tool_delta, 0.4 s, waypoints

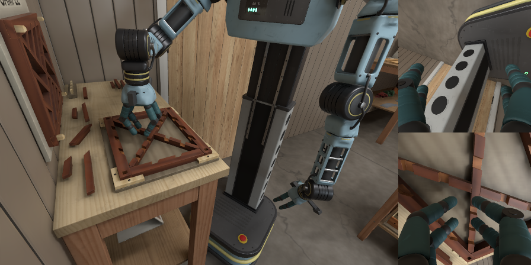R -145 293 485, 0 100 -1, 100 0 -10, 20, tips 19 -18 131, 19 18 131, -19 18 131, -19 -18 131. L 440 658 587, 5 80 60, -80 39 -45, 112, tips 19 66 131, 19 -66 131, -19 -66 131, -19 66 131. Base. Camera 1220, 3 52 85, 100 -6 0

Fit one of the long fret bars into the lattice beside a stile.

R600382490505498479501t500500500i500499500m500499500r500501500 L499500500t500500500r500500500 B500500500
